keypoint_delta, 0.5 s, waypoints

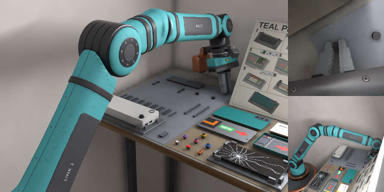R 287 518 1182, 15 96 -23, -83 0 -56, 11. Camera 1337, -1 41 91, 100 2 0

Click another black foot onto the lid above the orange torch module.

R443434456484500489500500506
